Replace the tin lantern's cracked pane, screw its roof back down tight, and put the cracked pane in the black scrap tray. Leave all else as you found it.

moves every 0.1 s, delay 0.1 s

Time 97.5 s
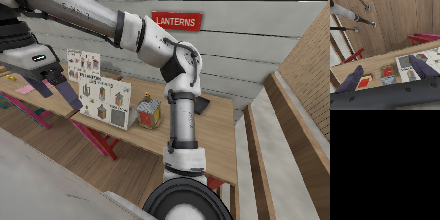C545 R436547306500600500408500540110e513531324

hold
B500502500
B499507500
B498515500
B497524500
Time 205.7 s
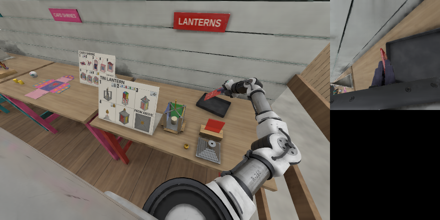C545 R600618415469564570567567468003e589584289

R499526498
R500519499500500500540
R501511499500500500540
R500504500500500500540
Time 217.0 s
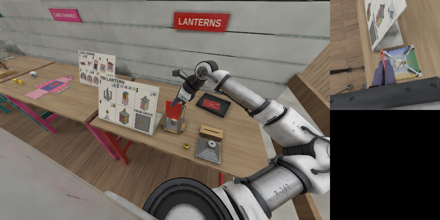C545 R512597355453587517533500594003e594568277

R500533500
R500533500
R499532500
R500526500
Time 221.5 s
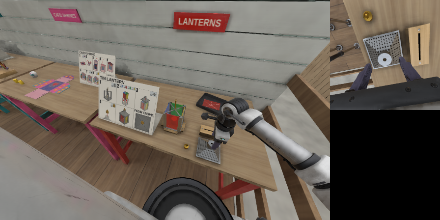C545 R564626319500600500533500595067e599570237

hold
R500507501
R500514500
R500519500
R500518500
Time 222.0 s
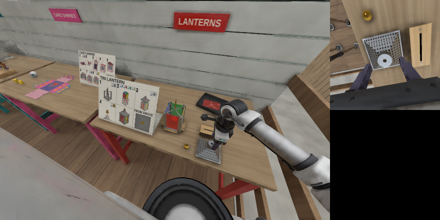C545 R564629319500600500533500594067e599572237

R500516500
R500513500
R499508500
hold
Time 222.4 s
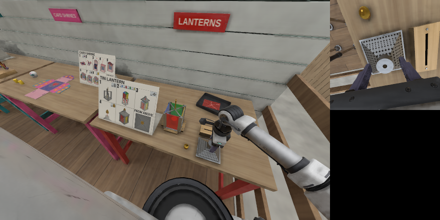C545 R564635319500600500533500594067e599575237

hold
R500500500500500500460
R501500500500500500460
R501500500500500500460
hold
R500500500500500500460
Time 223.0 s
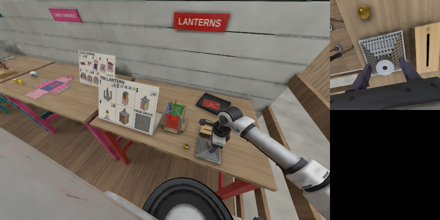C545 R564636319500600500533500595062e599575237

R500500500500500500460
R500500500500500500490
R500500500500500500490
R500500500500500500490
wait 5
R500490500
R500477500
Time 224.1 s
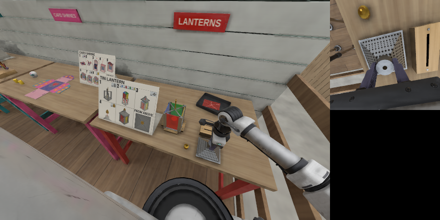C545 R564636319500600500533500595037e599575237

R500462500
R499452500
R500446500
R500444500
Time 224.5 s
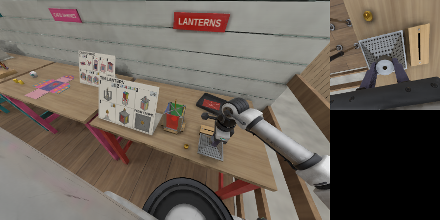C545 R564623319500600500533500594037e599568236

R500445500
R499445501
R497445502
R495446505
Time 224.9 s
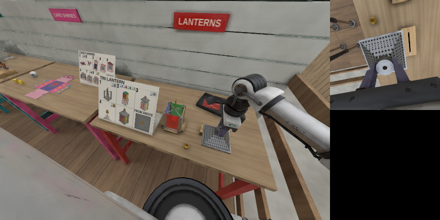C545 R564601319500600500533500594037e597557237

R488450513
R480457521
R471470530
R465482535
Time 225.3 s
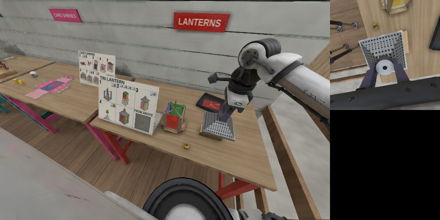C545 R559581324500600500533500594037e594546245

R462492539
R461497540
R461500540
R461500540
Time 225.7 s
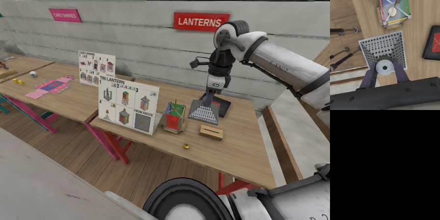C545 R545576339500600499533500594037e589538264

R462500540e481500550
R462500540e480508552
R462501539e477507549
R464501536
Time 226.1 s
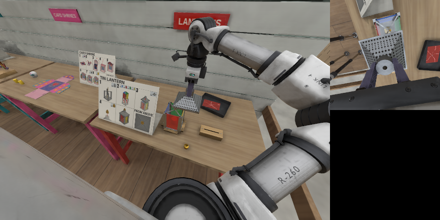C545 R530576355500600500533500594037e581537285

R474505526
R486510515
R496509506
hold
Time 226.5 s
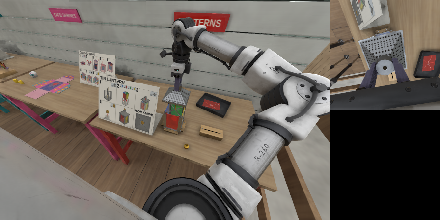C545 R519578366500600500533500594037e573538297

hold
hold
R500509500
R500520500
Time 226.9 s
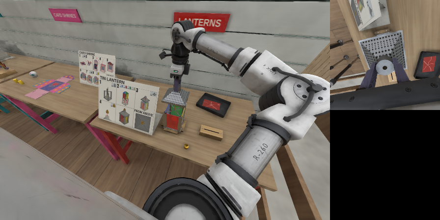C545 R519579367500600500533500594037e573539298

R500529500
R500531499
R500527499
R500522500
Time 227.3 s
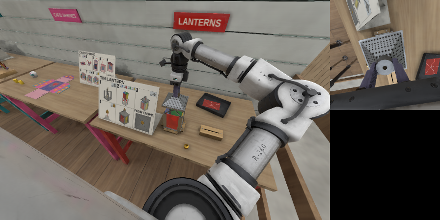C545 R518589367500600500533500594037e575543298

R500518500
R500517500
R500516500
R500515500
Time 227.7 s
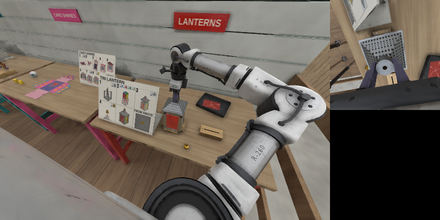C545 R518597366500600500533500595037e577547299

R500509500
hold
hold
hold
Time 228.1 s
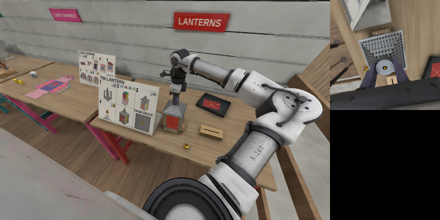C545 R518601367500600500533500594037e577549299

R500501499
R500502499
R500505499
R500506500
hold
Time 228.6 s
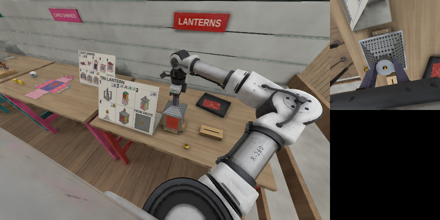C545 R518603366500600500533500595037e577549299

hold
R500501500500500500519
hold
hold
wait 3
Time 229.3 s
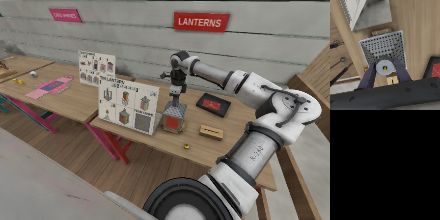C545 R519603366500600500533500595050e577549299

R500498500
R500490500
R501480499
R503469492
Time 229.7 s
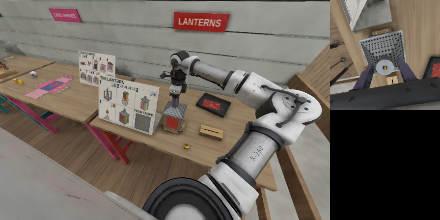C545 R518602366500600500533500595056e577549299

R507465482500500500494
R512475467
R516490455
R518499449
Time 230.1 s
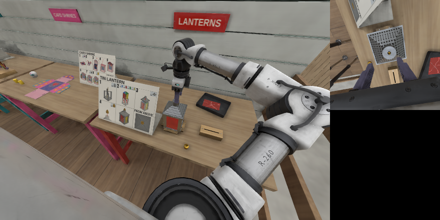C545 R521590360500600500533499595056e580543292

R519501449499501500500
R518506450
R518513451
R516525457
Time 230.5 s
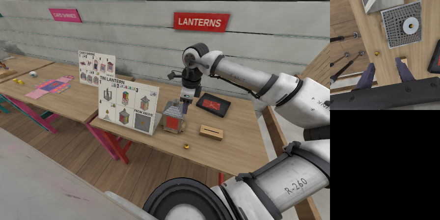C545 R528590339501600501533499594050e589544274

R513536466499501501500
R508547479
R504552489
R501554495
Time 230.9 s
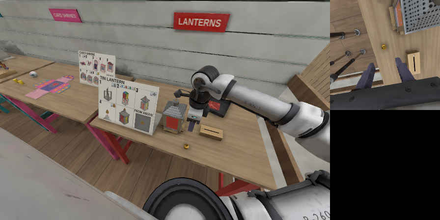C545 R533603325500600500534500594050e595552260

R500554498
R500553500
R500550500
R500540500
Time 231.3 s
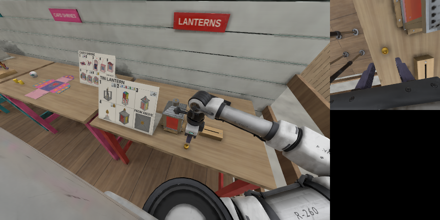C545 R533625324499600500534501594050e597562261

R500528500501500499500
R500514500
hold
hold
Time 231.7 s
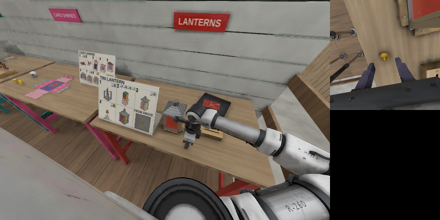C545 R533638324500600500534500594050e598567262

hold
R501509500
R500518500
R500523500
R500522500
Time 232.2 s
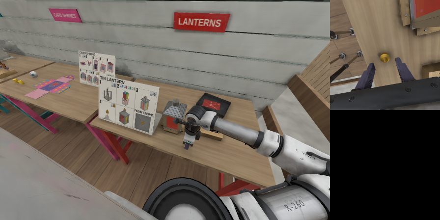C545 R534641324500600500534500594050e598569263

R500520500
R500516500
R500509500
hold
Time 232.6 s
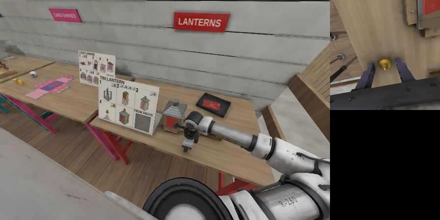C545 R533649324500600500534500594050e598573264

hold
R500500500500500500460
R500500500500500500460
R500500500500500500460
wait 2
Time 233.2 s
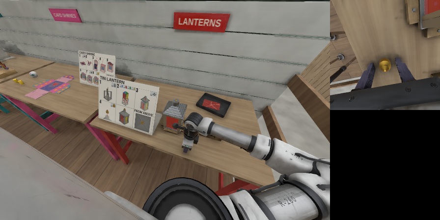C545 R533650324500600500534500594050e598573264

R500500500500500500461
hold
hold
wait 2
R500488500
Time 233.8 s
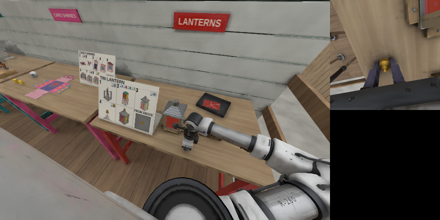C545 R533650324500600500534500594026e598573264

R500475500e500490496
R500459500e500482494
R500449500
R500442501
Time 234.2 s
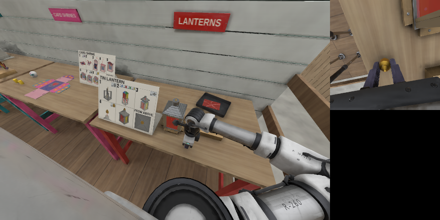C545 R533641324500600501534499594026e598569262

R499441500499498500500
R499441500
R499441501500497501500
R499441504500497501500
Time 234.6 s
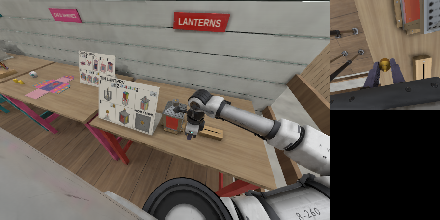C545 R533618324501600500533500595026e596558260

R497443509500496500500
R492451522499496500500
R487461536499496500500
R483476548500496500500
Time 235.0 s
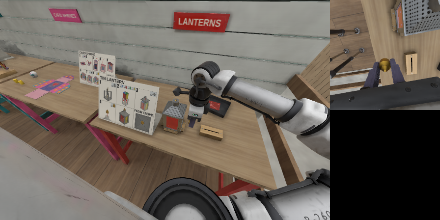C545 R532595328500600500528500596026e593548263

R481489553501497500500
R480497555501497500500
R480500555501497500500
R481502553501497500500
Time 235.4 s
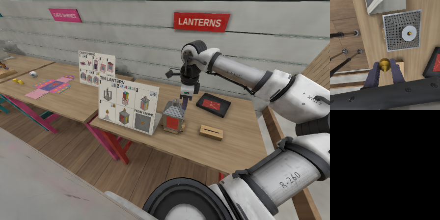C545 R525589348500600500523501597026e585543283

R484504546501498500500
R490511530
R496516514501499500500
R499514504
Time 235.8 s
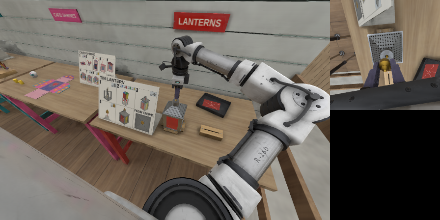C546 R519591365500600499520501598026e576544298

hold
hold
hold
hold
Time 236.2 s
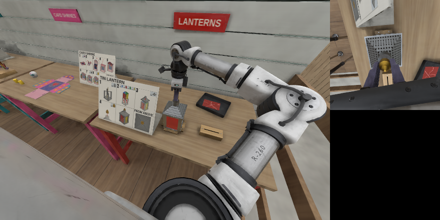C545 R518594367500600500520500598026e576546299

R501503500
R500506500
R500508500
R500507500500504500500
R500504500500522500500
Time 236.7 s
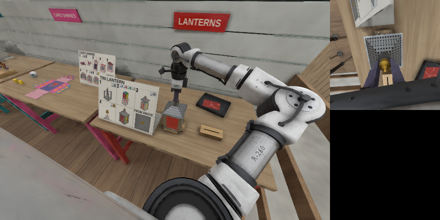C545 R518596367500600500520500598026e577547299

R500501500500542500500
R500501501500553500500e499499500
R500501501500556500500
R500501501500556501500e500499500
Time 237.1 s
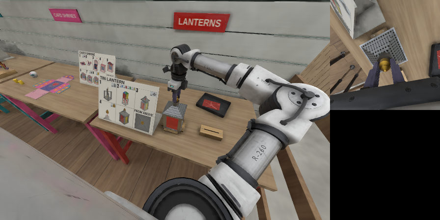C545 R519597367500600500562500578026e576545298

R500501501500556501500e501502501
R500501501500556501500
R500501501500556501500e501506502
R500501501500557501500e501504501
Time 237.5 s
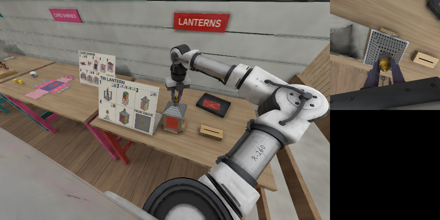C545 R518597366500600500599500512026e576545298

R501501500500557501500e500501500
R501501500500556501500e501502500
R501501500500556501500
R500501501500556501500e500502501
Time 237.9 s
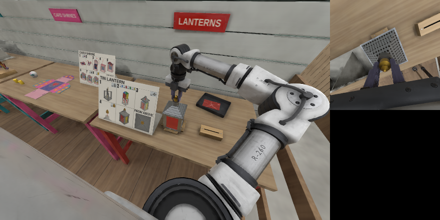C545 R518597367500600500579500439026e576545298

R501501500500557501500e501503500
R501501500500557501500
R501501500500556500500
R501501500500556500500e497488496
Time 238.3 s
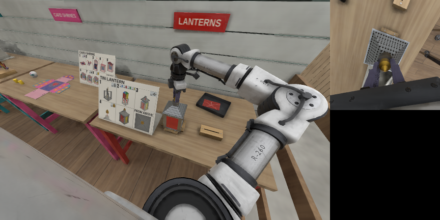C545 R518597367500600500513500401026e576545298

R501501500500553500500e501501500
R501498499500535500500
R501496499500515500500
hold
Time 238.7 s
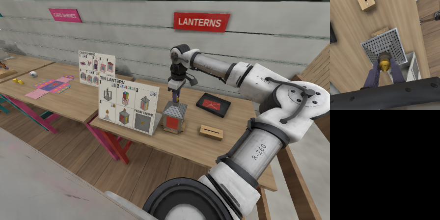C546 R518597367500600500448500414026e575543298

R500495500
hold
hold
R500496499
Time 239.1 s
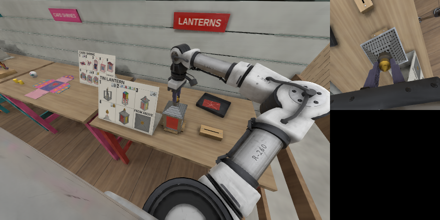C546 R518597367500600500446500416026e575543297

R500497499
R500498499
R500499500500500500511
hold
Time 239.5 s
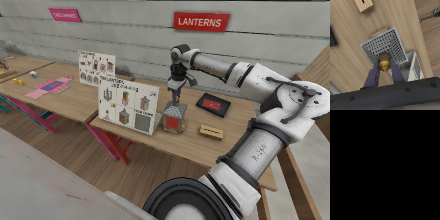C546 R518597366500600500446500416026e575543297

hold
hold
R500501500500487500500
R500501500500465500500
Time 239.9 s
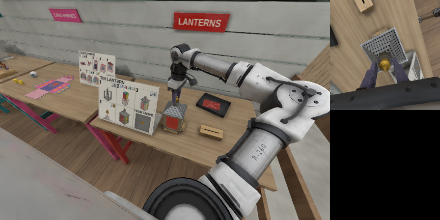C545 R518597367500600500446500416037e575543298

R500501500500447500500e504519506
R500501499500441500500
R500500500500440500500
R500500500500440499500
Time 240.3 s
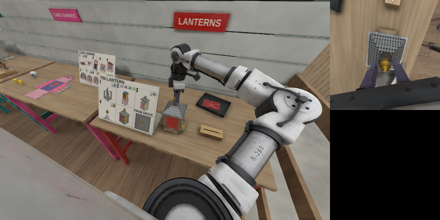C545 R518596367500600500515500401037e577548299

R500500500500440499500
R500501499500439500500
R500500500500439500500
R500500500500440500500e501502500
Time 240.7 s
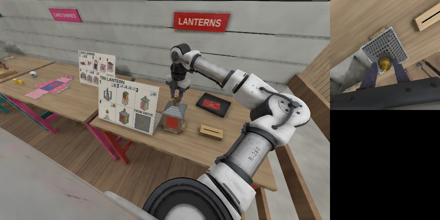C545 R518596367500600500583500445037e577554301

R500500500501440500500
R500500500501440500500e501498498
R500500500500439500500e500496498
R500500501500440499500
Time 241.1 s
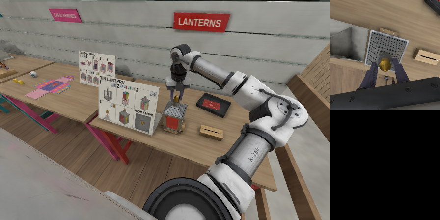C545 R518597367500600500597500525037e578555301

R500500500500440499500e500502501
R500500500500440500500e500500500
R500500500500439500500
R500500500500439500500e501501499
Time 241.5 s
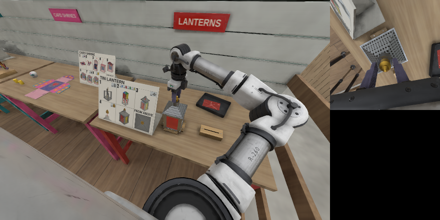C545 R518597367500600500547500589037e578555301

R500500500500440500500e501498498
R500500500500440500500
R500500500500440500500e500501500
R500500500500439500500e499495499
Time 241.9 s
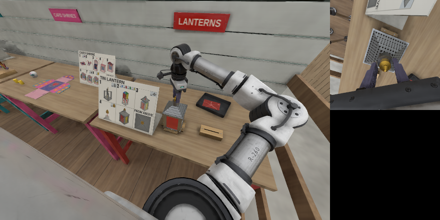C545 R518597367500600500465500594037e578555301

R500499500500440500500
R500499500500440500500
R500501500500440500500e500500500
R500501500501439500500
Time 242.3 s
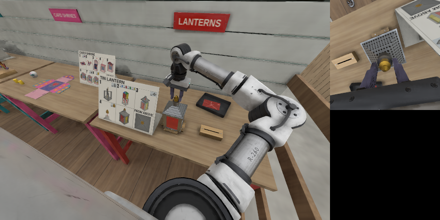C545 R518596367499600500407500537037e578556302

R500500499501439499500
R500500500500440500500
R500500501500453500500
R500500500500474500500
